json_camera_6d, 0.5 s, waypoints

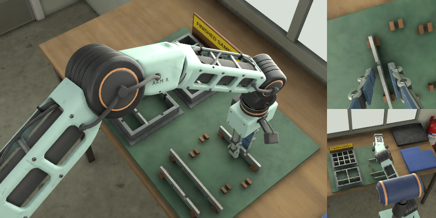R 200 96 985, 0 58 82, -80 49 -34, 30. Base. Camera 905, 0 -57 -82
{"arm": {"position": [0.200, 0.096, 0.985], "rotation": [0.597, 0.655, -0.464, -0.802, 0.490, -0.340], "gripper": 0.030}, "base": [0.000, 0.000, 0.000]}

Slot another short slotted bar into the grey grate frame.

{"arm": {"position": [0.200, 0.097, 0.986], "rotation": [0.597, 0.655, -0.464, -0.802, 0.492, -0.339], "gripper": 0.000}, "base": [0.000, 0.000, 0.000]}
